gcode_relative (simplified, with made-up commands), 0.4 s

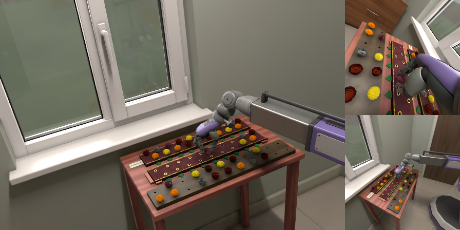R 641 456 74, 0 0 -100, 28 96 0, 21, tips 15 28 122, 24 63 123, 6 65 122, -8 28 64, -17 31 56. Camera -427 711 804, 88 -11 -46, -19 -97 -12

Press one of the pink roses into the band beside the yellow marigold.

G91 G1 X50.3 Y-67.8 Z0.0 A0.0 B0.0 C0.0 S5.7
